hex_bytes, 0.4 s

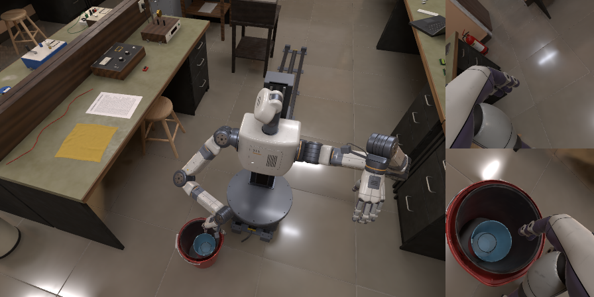R -73 1451 589, 23 97 -7, -93 24 27, 96, tips 15 -12 123, 24 104 125, 6 107 126, -10 40 66, -22 39 59. L 443 836 436, 0 100 0, 25 0 97, 96, tips 15 12 123, 21 -106 124, 4 -106 125, -13 -107 122, -28 -104 102. Base. Camera 1873, -2 77 64, 100 2 0

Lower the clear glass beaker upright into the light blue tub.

done
